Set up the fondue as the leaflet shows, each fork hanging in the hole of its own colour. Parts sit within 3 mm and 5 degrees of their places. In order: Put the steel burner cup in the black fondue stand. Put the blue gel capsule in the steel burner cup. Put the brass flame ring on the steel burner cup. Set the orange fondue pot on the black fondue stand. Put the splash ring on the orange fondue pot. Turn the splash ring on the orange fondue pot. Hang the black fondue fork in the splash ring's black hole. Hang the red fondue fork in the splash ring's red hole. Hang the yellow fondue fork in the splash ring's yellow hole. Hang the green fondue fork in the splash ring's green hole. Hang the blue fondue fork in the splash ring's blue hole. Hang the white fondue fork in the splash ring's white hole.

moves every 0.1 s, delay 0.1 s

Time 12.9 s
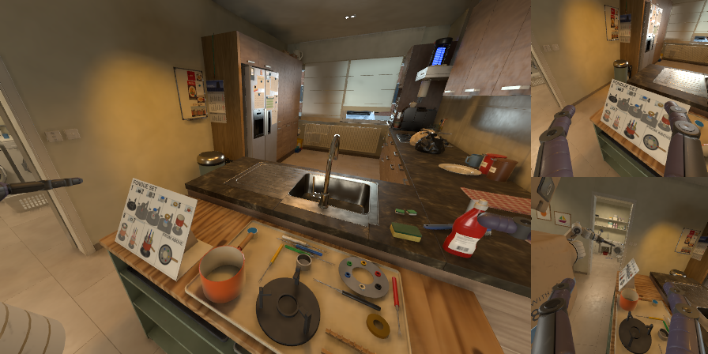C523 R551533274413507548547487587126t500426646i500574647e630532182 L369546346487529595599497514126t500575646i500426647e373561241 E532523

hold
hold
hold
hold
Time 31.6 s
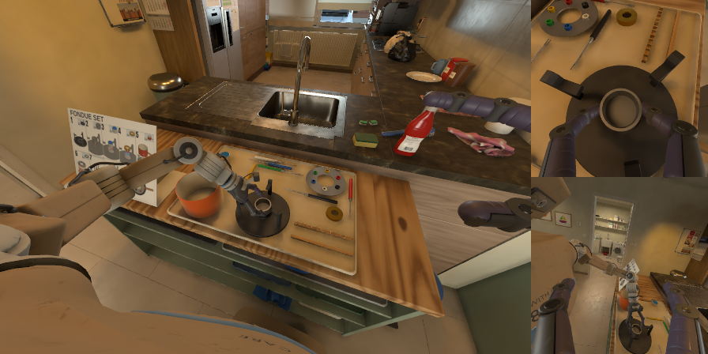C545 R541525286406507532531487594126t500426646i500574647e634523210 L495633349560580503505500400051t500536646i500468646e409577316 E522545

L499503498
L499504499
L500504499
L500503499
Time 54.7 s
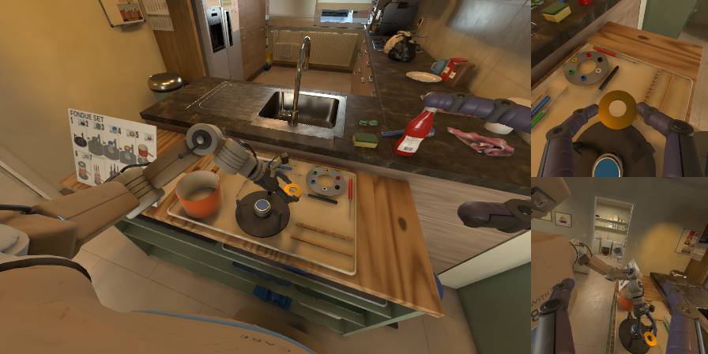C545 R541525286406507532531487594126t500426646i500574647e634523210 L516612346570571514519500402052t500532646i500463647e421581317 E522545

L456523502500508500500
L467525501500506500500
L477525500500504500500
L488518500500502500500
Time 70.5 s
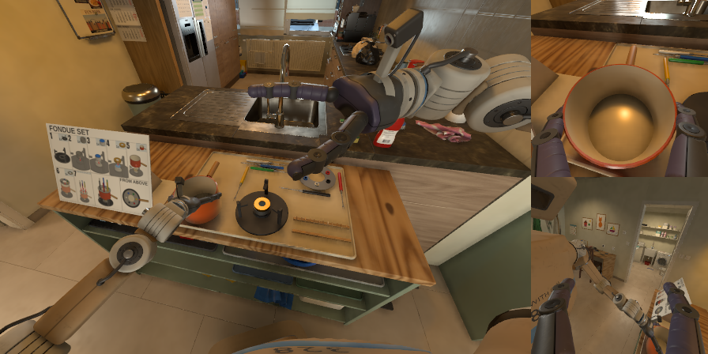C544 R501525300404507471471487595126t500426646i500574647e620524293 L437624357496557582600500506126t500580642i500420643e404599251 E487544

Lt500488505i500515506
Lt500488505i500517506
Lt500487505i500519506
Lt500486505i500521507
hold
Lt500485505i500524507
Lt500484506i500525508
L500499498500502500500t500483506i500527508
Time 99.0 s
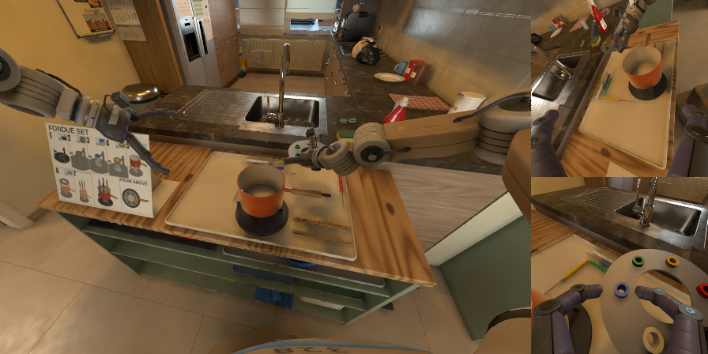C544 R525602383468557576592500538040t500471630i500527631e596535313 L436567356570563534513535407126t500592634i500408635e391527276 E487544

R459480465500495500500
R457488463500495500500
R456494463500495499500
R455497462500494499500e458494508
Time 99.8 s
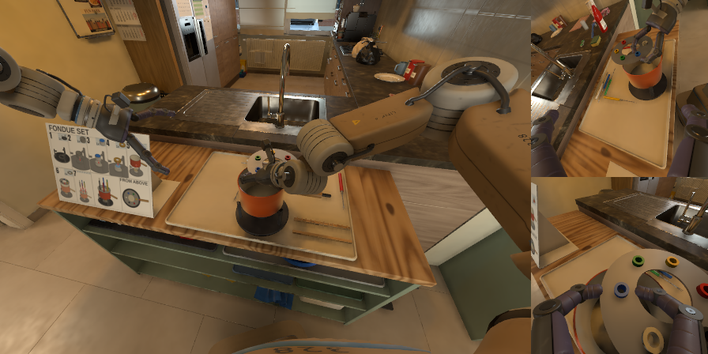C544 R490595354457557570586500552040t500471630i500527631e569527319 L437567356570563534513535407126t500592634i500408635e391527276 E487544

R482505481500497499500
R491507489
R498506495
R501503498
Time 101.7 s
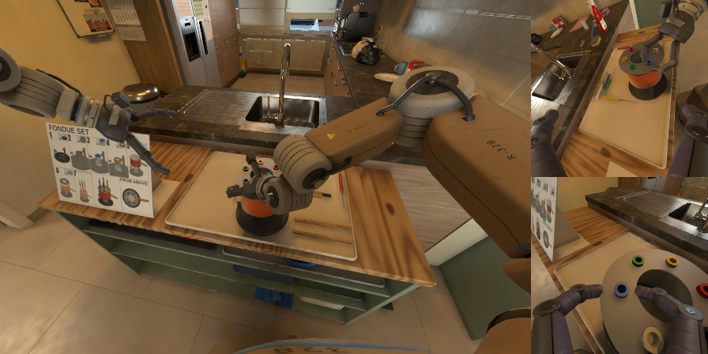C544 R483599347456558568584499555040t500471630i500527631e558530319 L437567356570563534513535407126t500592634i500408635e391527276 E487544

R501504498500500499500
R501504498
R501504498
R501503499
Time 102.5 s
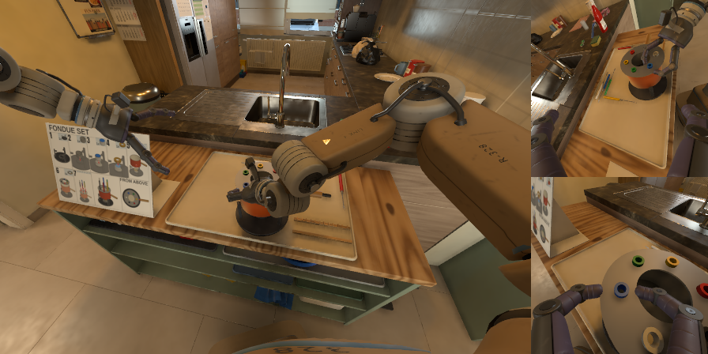C544 R483603347457559568584499555040t500471630i500527631e557532319 L437567356570563534513535407126t500592634i500408635e391527276 E487544

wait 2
Rt500509497i500485494
Rt500501500i500499500
Rt500498500i500502500
Rt500495500i500504500
Rt500493504i500510505
Rt500493506
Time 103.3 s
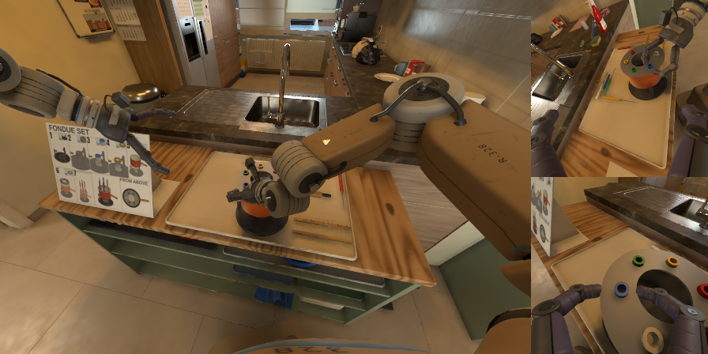C544 R483603347457559568584498555044t500469630i500529632e557532319 L437567356570563534513535407126t500592634i500408635e391527276 E487544

Rt500497504i500506504
Rt500500501i500501501
hold
Rt500501499
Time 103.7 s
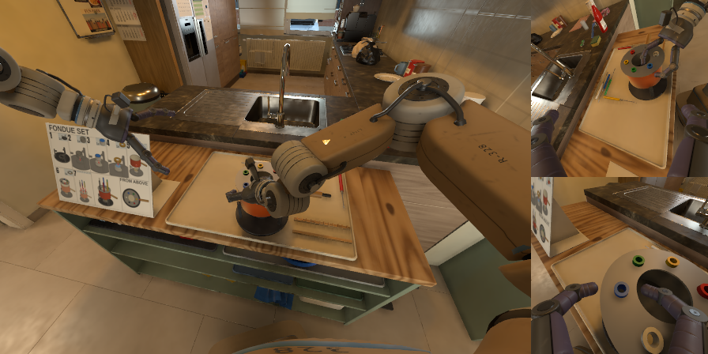C544 R483603347457559568584498555057t500463635i500537636e557532319 L437567356570563534513535407126t500592634i500408635e391527276 E487544

Rt500500501
Rt500500501
hold
R501497499
R501496499
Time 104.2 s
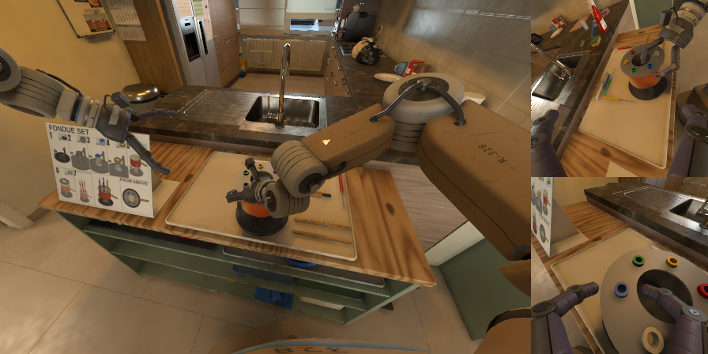C544 R483603347457559568584498555056t500464636i500537636e557532319 L437567356570563534513535407126t500592634i500408635e391527276 E487544

R501491498
R501485498
R501479498499501502500
R502476498496503506500
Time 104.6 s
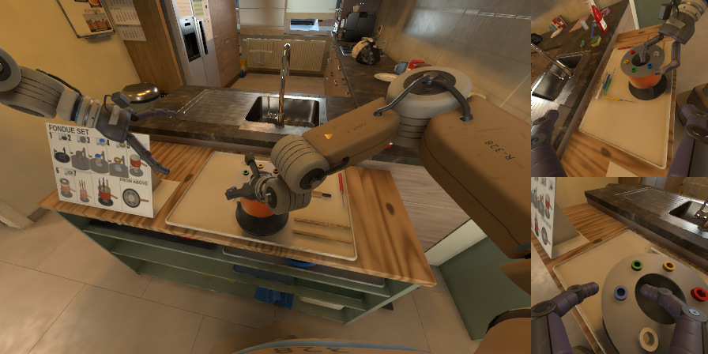C544 R483599347456559568584499555056t500464636i500537636e558530319 L437567356570563534513535407126t500592634i500408635e391527276 E487544

R503477498493506511500t500500499i500499499
R503480498489509516500
R504482498485512520500
R505484498483514523500
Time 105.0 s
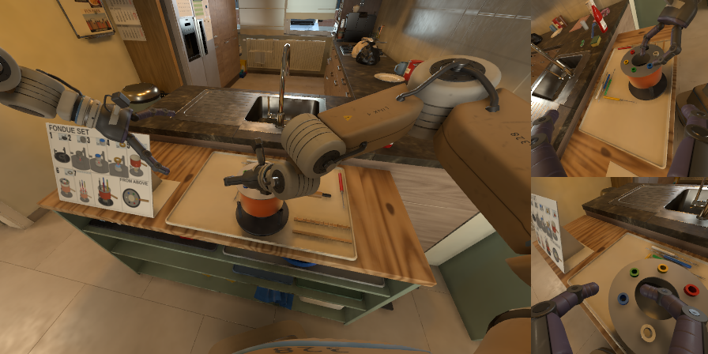C544 R483590347452559565587521544055t500464635i500536636e563526319 L437567356570563534513535407126t500592634i500408635e391527276 E487544

R505486498482514523500
R504487497480514523500
R504486497479515524500e525506498
R504487497479514523500e523505498
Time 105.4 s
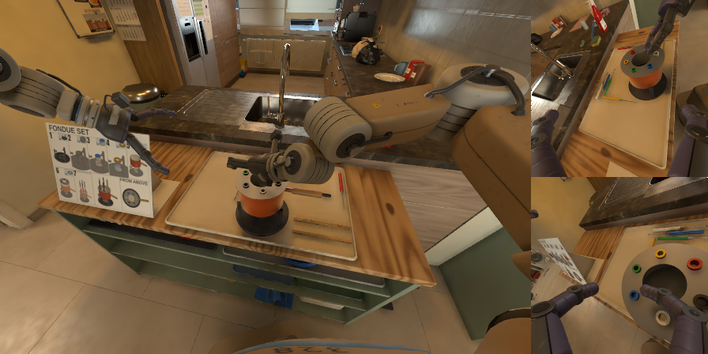C544 R485585346446559559580558515055t500464635i500536636e573528319 L437567356570563534513535407126t500592634i500408635e391527276 E487544

R505488498479514522500
R505489497477514521500
R504490497477514520500
R504491498477514519500
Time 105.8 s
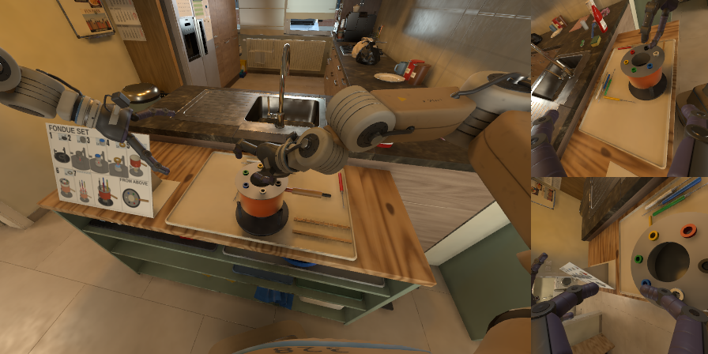C544 R486580345439559553557579478055t500464635i500536636e582530318 L437567356570563534513535407126t500592634i500408635e391527276 E487544

R504491498476515519500
R504491498475515519500
R504492497475514518500
R504493497474514517500
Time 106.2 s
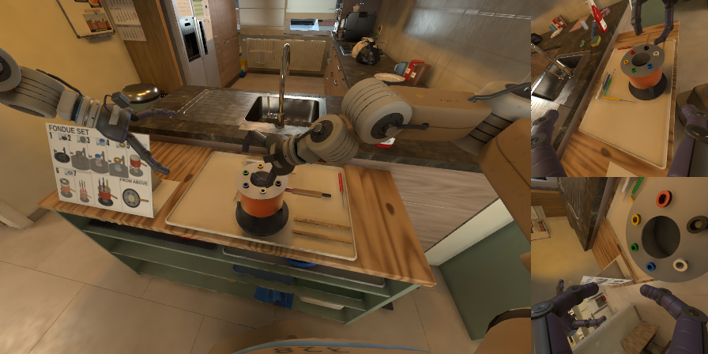C544 R488577345433558546526576440055t500464635i500536636e589533316 L437567356570563534513535407126t500592634i500408635e391527276 E487544

R504494498474514516500
R504494498473514515500
R504495498473514514500
R504495498472515514500
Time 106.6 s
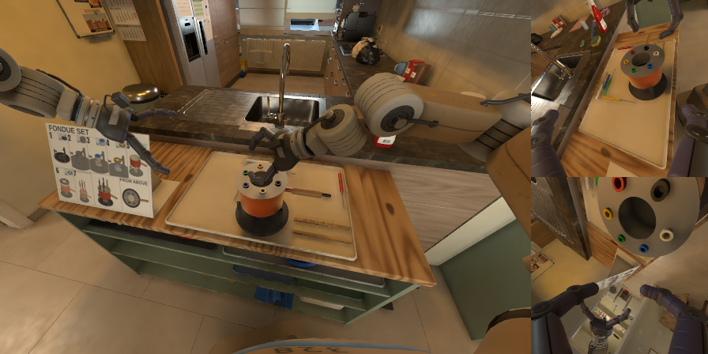C544 R489575344428559538495550413055t500464635i500536636e593536315 L436567356570563534513535407126t500592634i500408635e391527276 E487544

R504496497472514513500
R504497498472514512500e507502498
R504497498471515511500e506502498
R504497498471514510500
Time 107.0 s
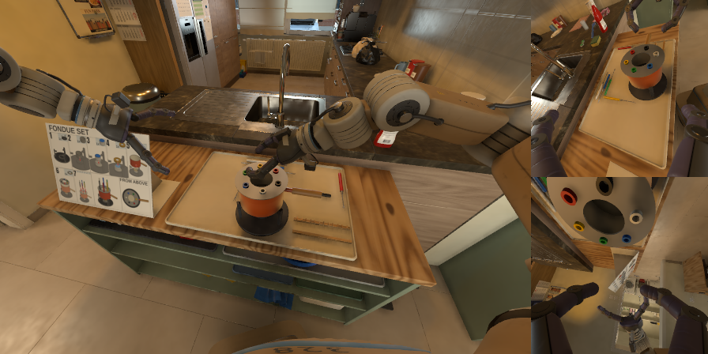C544 R491574344424559529470508405055t500464635i500536636e597538313 L436567356570563534513535407126t500592634i500408635e391527276 E487544

R504498498471514510500
R504499498471514509500
R504500497470514508500
R503500497470514507500
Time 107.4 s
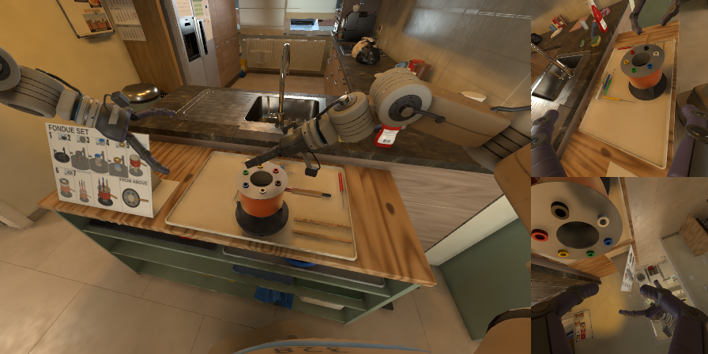C544 R492574343421558520453465419055t500464635i500536636e599540312 L436567356570563534513535407126t500592634i500408635e391527276 E487544

R503501498470514506500
R503502498470514505500
R504503498470514504500
R504503498470514503500
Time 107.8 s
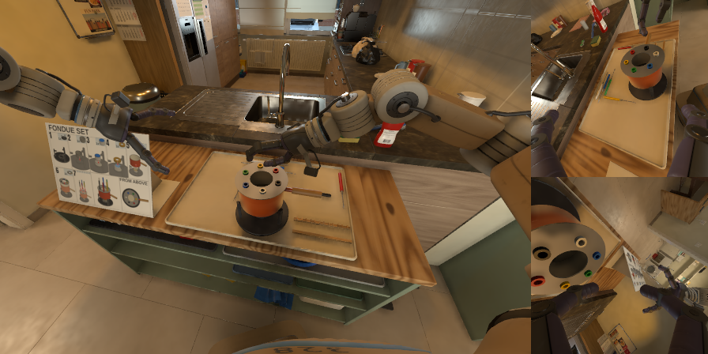C544 R493575342420558511444431454055t500464635i500536636e599543312 L436567356570563534513535407126t500592634i500408635e391527276 E487544

R503503497469514502500
R503504497469514501500
R503505498470514501500e496501502
R503505498469514500500e495503501
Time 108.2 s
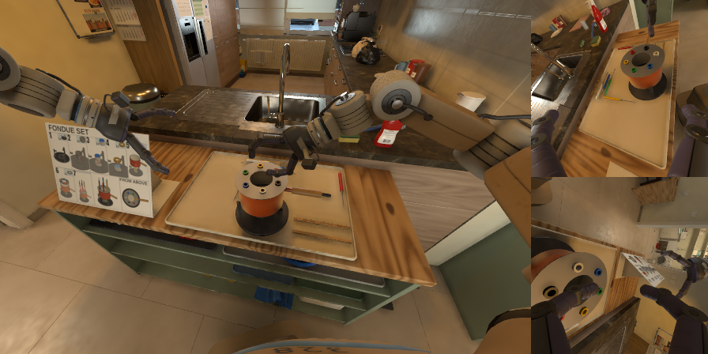C544 R495577342419559501441419501055t500464635i500536636e598545312 L436567356570563534513535407126t500592634i500408635e391527276 E487544

R504505498469514499500e493504503
R504507497469514498500
R503507498470514497500
R503508498470514496500
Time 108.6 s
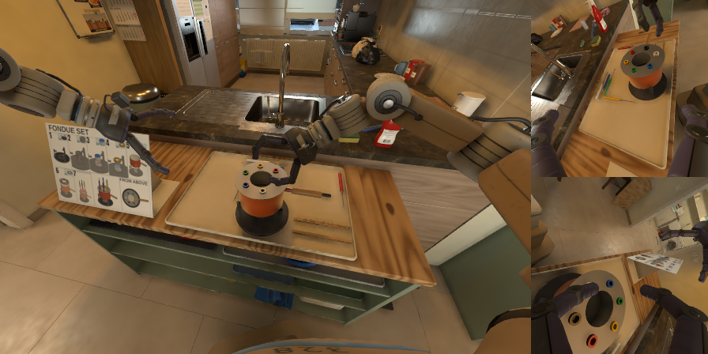C544 R496580341419558491445431548055t500464635i500536636e596547313 L436567356570563534513535407126t500592634i500408635e391527276 E487544

R503508497470514495500
R503509497470513494500
R503511497471513493500
R503512498472513493500
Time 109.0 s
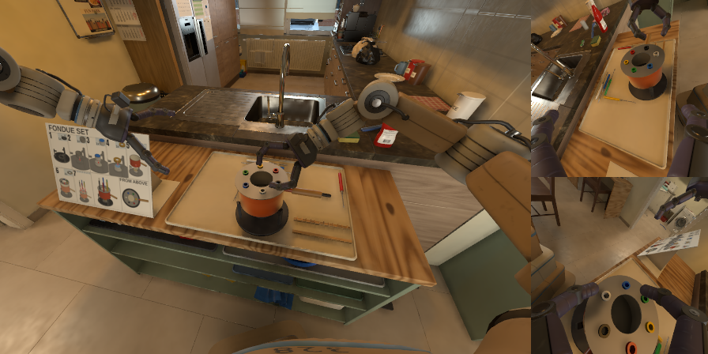C544 R498584340421558481455465582055t500464635i500536636e593549314 L437567356570563534513535407126t500592634i500408635e391527276 E487544

R503513498475512493500
R502514497481509494500
R501514497488506496500
R501512498
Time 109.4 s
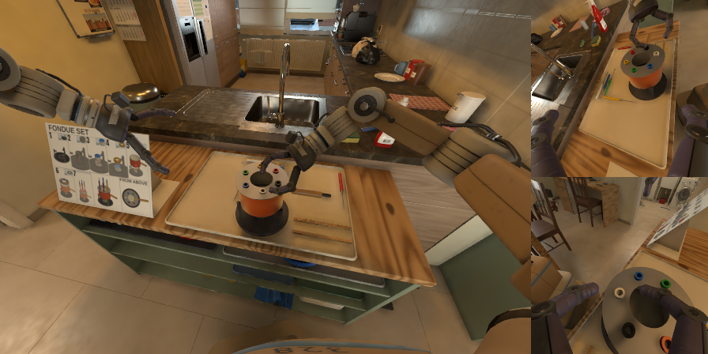C544 R499591340422557474467498594055t500464635i500536636e589552315 L437567356570563534513535407126t500592634i500408635e391527276 E487544

R501507499499501500500
R500502498500500500500
hold
hold
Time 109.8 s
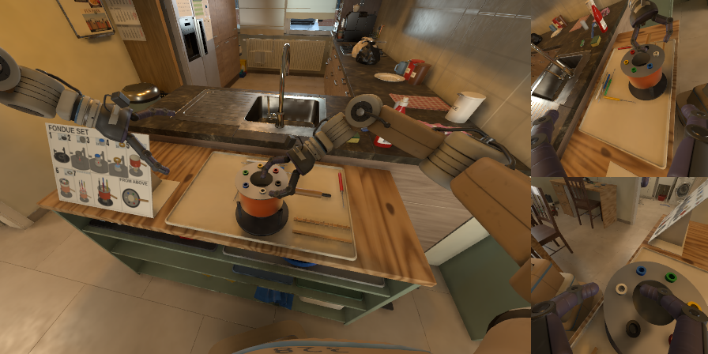C544 R499594340422557473468501595055t500464635i500536636e588554315 L436567356570563534513535407126t500592634i500408635e391527276 E487544

hold
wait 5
R499504498
R499510497
R500516497501501500500
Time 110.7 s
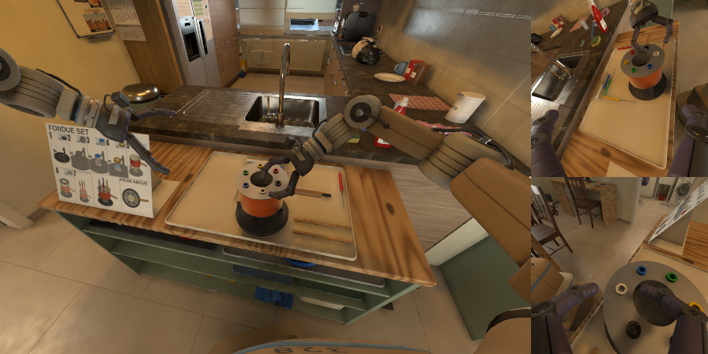C544 R499595340422557474468501595055t500464635i500536636e588554315 L437567356570563534513535407126t500592634i500408635e391527276 E487544

R500519498
R500516498
R500509498
hold
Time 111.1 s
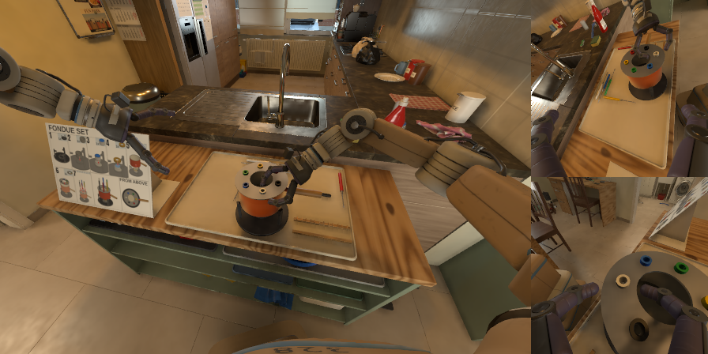C544 R498602339422557475469500595055t500464635i500536636e588558314 L436567356570563534513535407126t500592634i500408635e391527276 E487544

R500500498
Rt500503497i500495495
Rt500504495
R500498499t500504496i500495496
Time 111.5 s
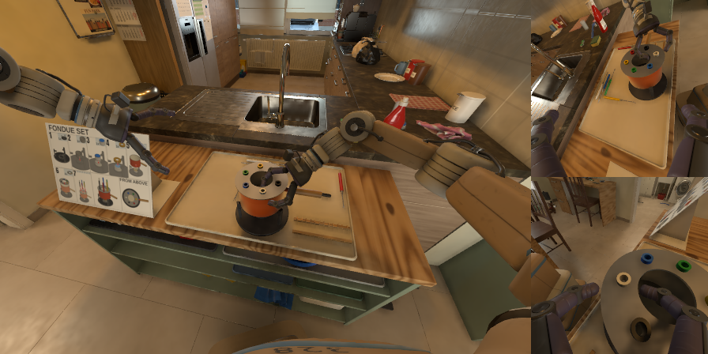C544 R498603339422557475469500595051t500465633i500533633e588559314 L437567356570563534513535407126t500592634i500408635e391527276 E487544

Ri500496499
Rt500502499i500495499
Ri500495500
Rt500498502i500498499
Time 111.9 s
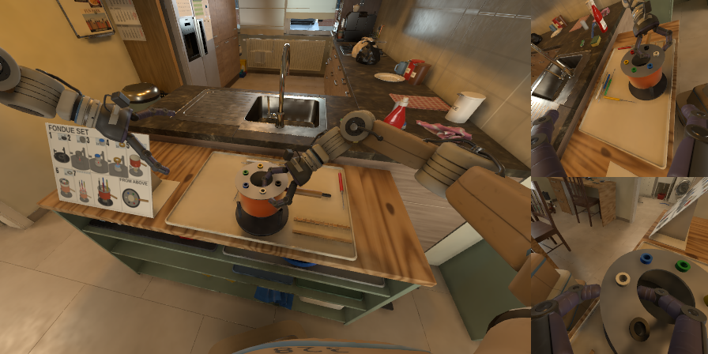C544 R498603340422557475469500595044t500469630i500529631e588558314 L437567356570563534513535407126t500592634i500408635e391527276 E487544

Rt500501502i500494498
Rt500505500i500489495
Rt500508499i500487495
Rt500507498i500487495
Rt500507496
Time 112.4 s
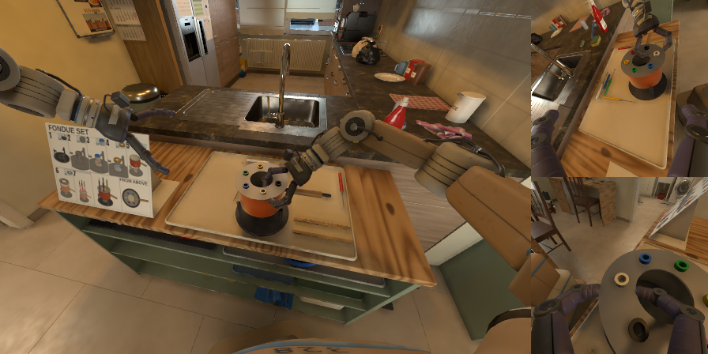C544 R498603339422557475469500595041t500469632i500527630e588558314 L437567356570563534513535407126t500592634i500408635e391527275 E487544

hold
hold
R500498498500502500500
R498498498500504500500
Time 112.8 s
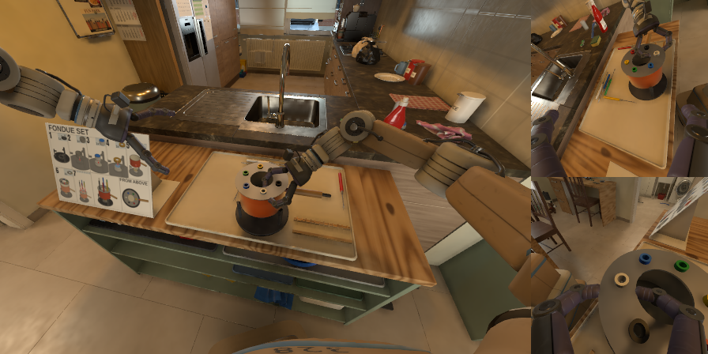C544 R498603339422557475469500595040t500470630i500526630e588558314 L436567356570563534513535407126t500592634i500408635e391527276 E487544

R496499497500508500500
R494499497500512500500
R493498497500517500500e515513489
R491498498500521500500e515514488
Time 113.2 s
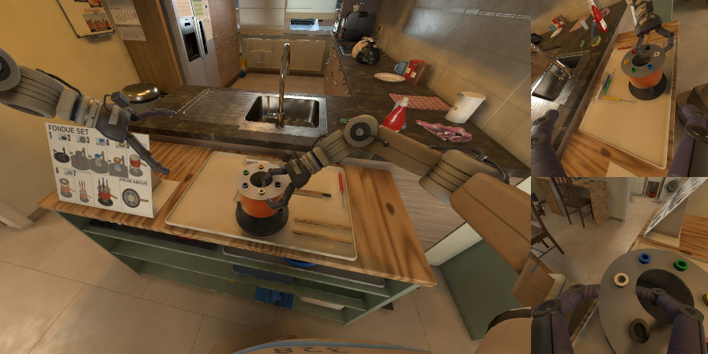C544 R497603339420558483479500598040t500469630i500526630e591562312 L437567356570563534513535407126t500592634i500408635e391527276 E487544

R490498498500523500500
R489499499500523500500
R489498500501523501500
R489498501501523501500
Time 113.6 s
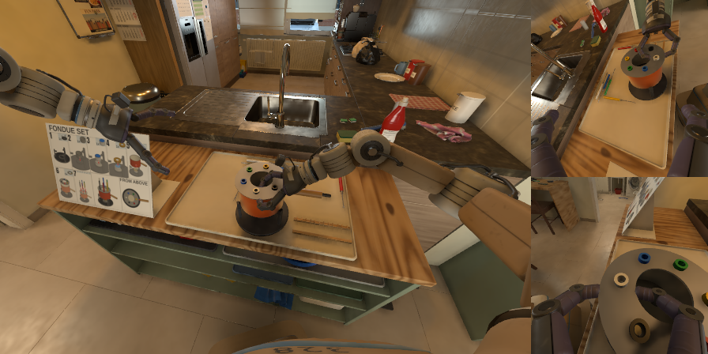C544 R492603340419558509511500599040t500469630i500526630e596568307 L436567356570563534513535407126t500592634i500408635e391527276 E487544

R490498501500523500500
R490499502500522500500e481517499
R489498503500521500500e467538490
R491499503500520500500e453553479
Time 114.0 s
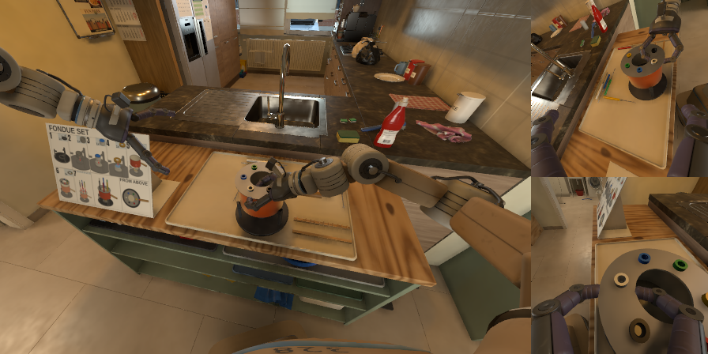C544 R488603342426557534542500591040t500469630i500526630e593574306 L436567356570563534513535407126t500592634i500408635e391527276 E487544

R493499504500521500500e447550474
R494499505501521499500e452535477
R493499507501521499500e459524480
R493499507501522499500e471514486
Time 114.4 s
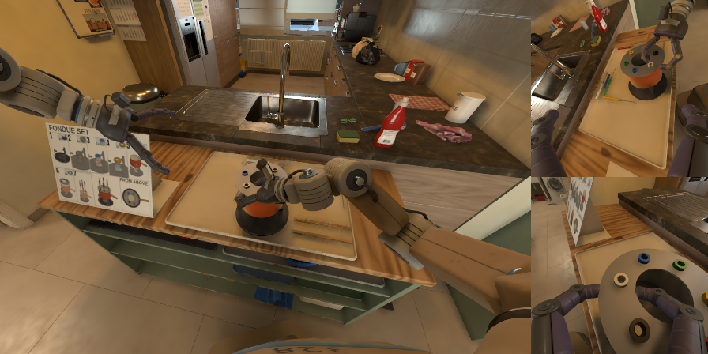C544 R485603345439557554567500575040t500469630i500526630e574593297 L437567356570563534513535407126t500592634i500408635e391527276 E487544

R494499507500522499500e486499501
R495499506500521500500e495484518
R496498508500521500500e494475527
R497499509501521500500e487473526
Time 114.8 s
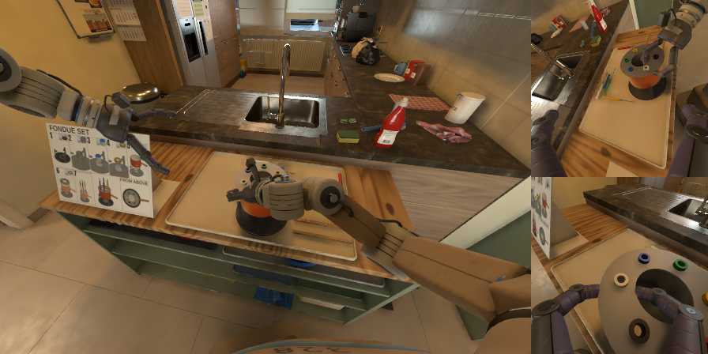C544 R482603349459558570586500551040t500469630i500526630e566594296 L437567356570563534513535407126t500592634i500408635e392527276 E487544

R497498509501522500500e479473522
R498498509501521500500e474478515
R499497508500519500500e474482509
R499498506500516500500
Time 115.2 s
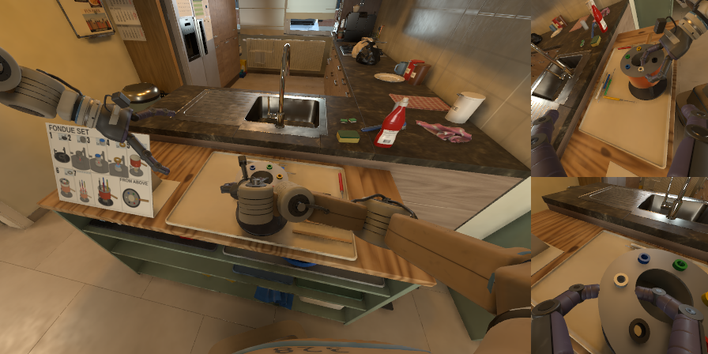C544 R482603353482557580598499522040t500469630i500526630e558584305 L437567356570563534513535407126t500592634i500408635e392527276 E487544

R500499504500511501500
R501498502500507501500
R501498500
R501499499500501500500
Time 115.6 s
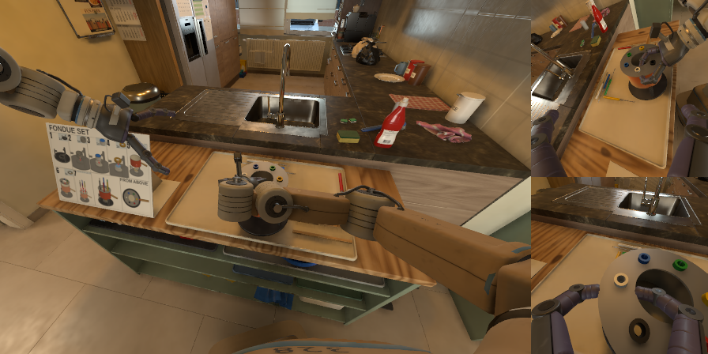C544 R482603355497557582600500504040t500469630i500526630e551580306 L437567356570563534513535407126t500592634i500408635e392527276 E487544

R501499499
hold
R501498499
hold
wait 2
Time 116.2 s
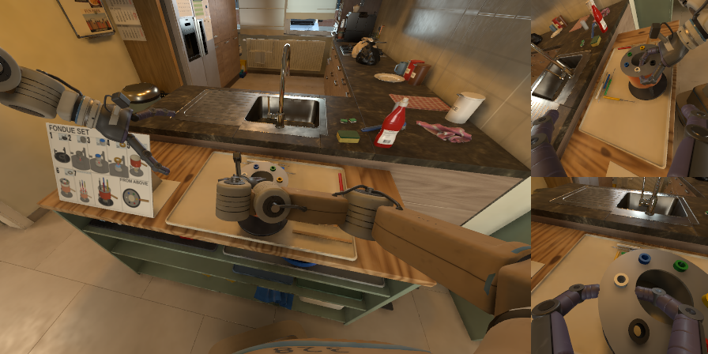C544 R482603356497557582600500503040t500469630i500526630e550580306 L437567356570563534513535407126t500592634i500408635e392527276 E487544

hold
hold
R502499500
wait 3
R502498500500501500500
R502498500500502500500
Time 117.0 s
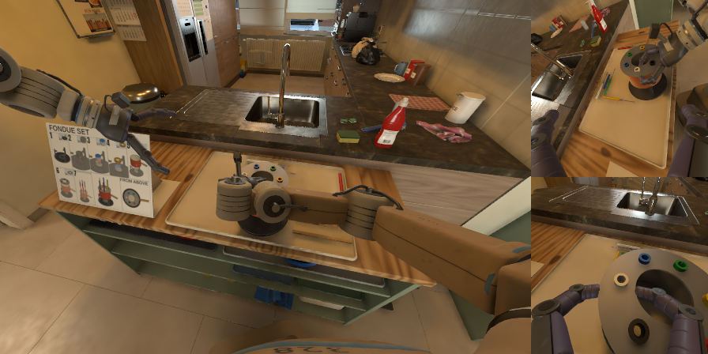C544 R482603356498557582600500503040t500469630i500526630e550580306 L437567356570563534513535407126t500592634i500408635e392527276 E487544

R501498501500503500500
R501499501500503500500
hold
hold
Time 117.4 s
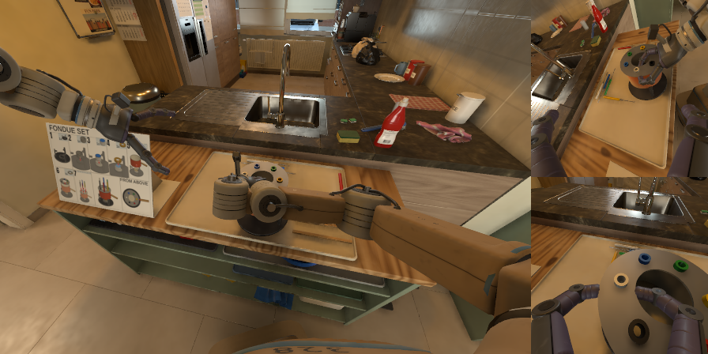C544 R482603356501558582600499499040t500469630i500526630e549579306 L437567356570563534513535407126t500592634i500408635e392527276 E487544

R502498499
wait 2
Rt500505499i500491497
Rt500502500i500497499
Rt500499500i500501500
Rt500497499i500503500
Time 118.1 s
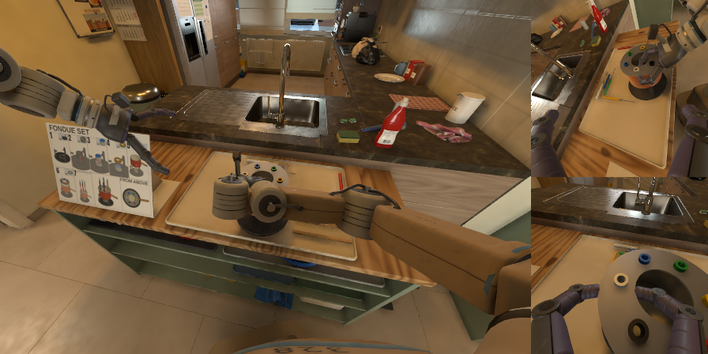C544 R482603356501558582600499499041t500469631i500526630e549579306 L437567356570563534513535407126t500592634i500408635e392527276 E487544

Rt500495502i500505500
Rt500494506i500510507
Rt500498504i500508506
hold
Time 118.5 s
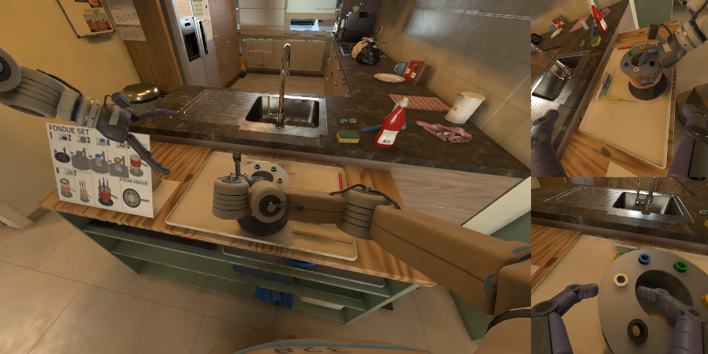C544 R482603356501558582600499499051t500463633i500531631e549579306 L437567356570563534513535407126t500592634i500408635e392527276 E487544

Ri500501501
hold
hold
Rt500500501
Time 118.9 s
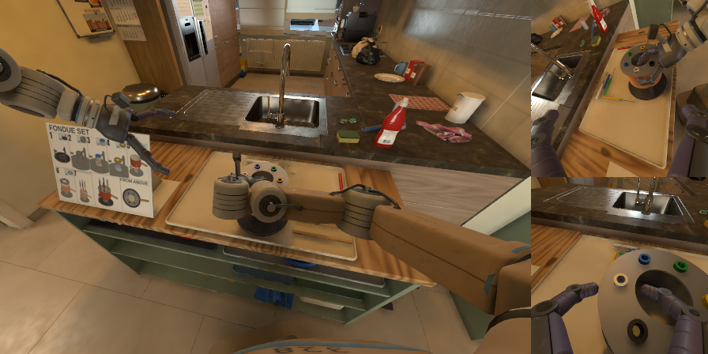C544 R482603356501558582600499499056t500464635i500536636e549579306 L437567356570563534513535407126t500592634i500408635e392527276 E487544

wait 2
R501497499
R501494499
R501488499e498494504
R501483500e498491505
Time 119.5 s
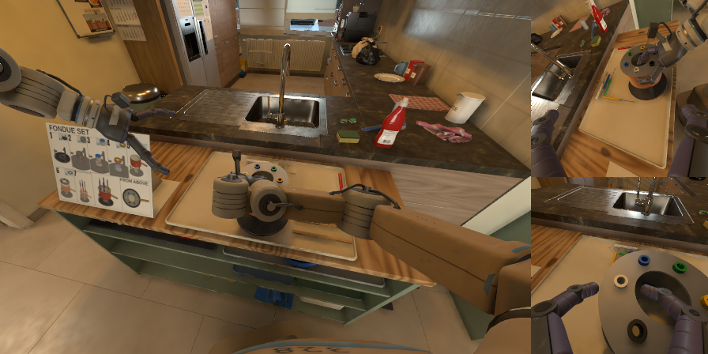C544 R482602356501558582600500499056t500464636i500536636e549579306 L437567356570563534513535407126t500592634i500408635e392527276 E487544

R501477502501497498500
R499473505503494494500t500502498i500494495
R498472510505489489500t500512495i500488495
R496471515506484485500i500488496
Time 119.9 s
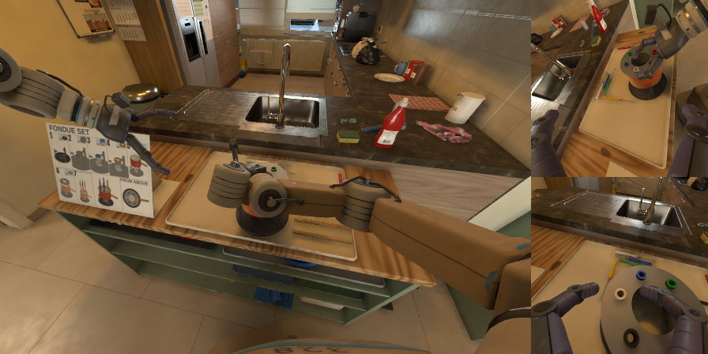C544 R481593358499556583600494505052t500465635i500533634e548575308 L437567356570563534513535407126t500592634i500408635e392527276 E487544

R495473518507480481500i500490498
R495476519508478479500t500503498
R496478519509477477500t500501499i500495499
R497481518509478477500t500506499i500499499
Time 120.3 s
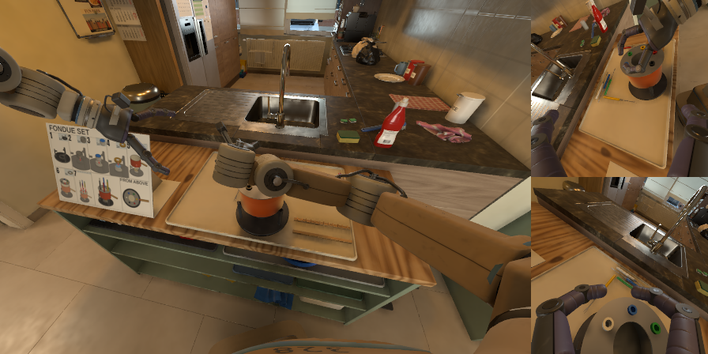C544 R478582366489549587588465531030t500476630i500522631e550573310 L437567356570563534513535407126t500592634i500408635e392527276 E487544

R499483518509478476500t500510498i500494497
R500486517508478476500t500499500i500498500
R501489516508478476500t500503498i500489496
R502491515509478476500t500496501i500501501
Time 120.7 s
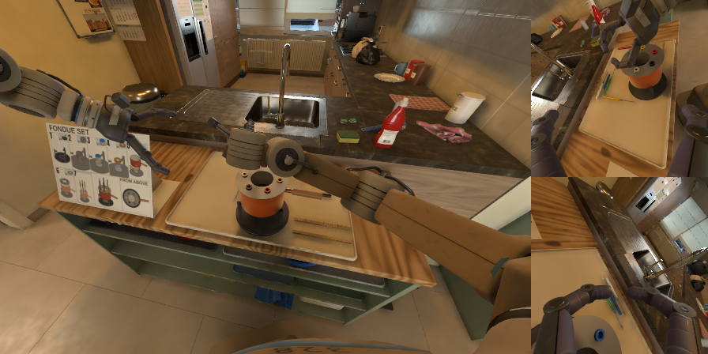C544 R477576374478544587557434549021t500481629i500518629e553572311 L437567356570563534513535407126t500592634i500408635e391527276 E487544

R505493514509479477500t500504499i500494498
R506495513509479476500t500499502i500505503
R508499512509479476500t500500501
R510501512508479476500
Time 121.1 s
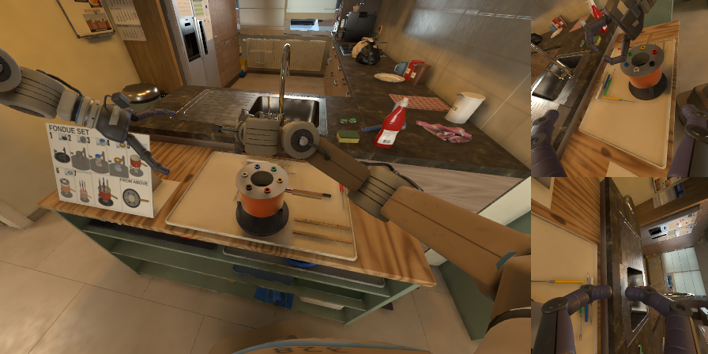C544 R478574380467543584514414550018t500481629i500516629e557571312 L437567356570563534513535407126t500592634i500408635e391527276 E487544

R512503511508478476500
R514505510508478476500i500501500e520482509
R516508509509478477500
R519510509509478477500
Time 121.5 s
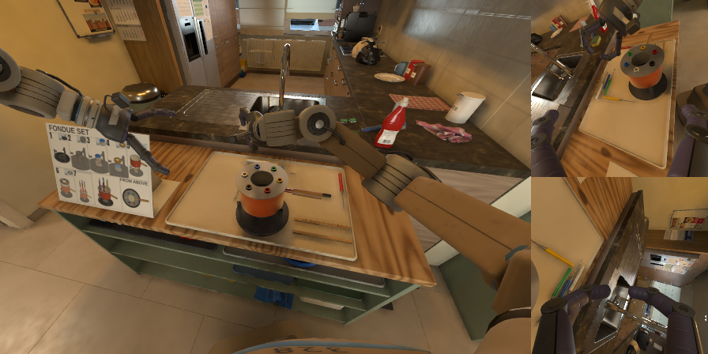C544 R483576385457547577469412536022t500480630i500519631e564566315 L437567356570563534513535407126t500592634i500408635e391527276 E487544

R521512507508478477500
R523514506508477477500
R526517505508477478500
R528519504508476478500
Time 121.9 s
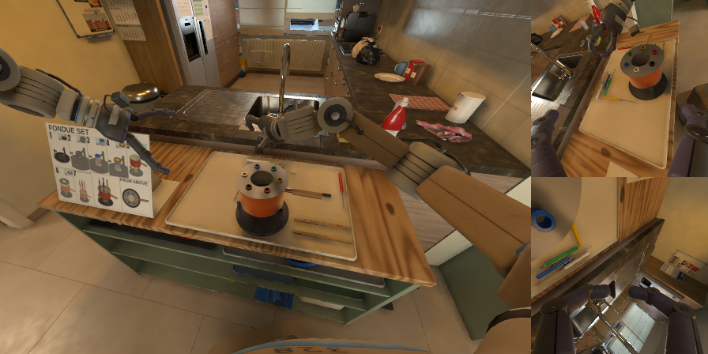C544 R491583388450553568434426509022t500480630i500519631e574560317 L437567356570563534513535407126t500592634i500408635e391527276 E487544

R530521502508476479500
R534523501508475479500
R536525499508474481500
R539526497508474482500
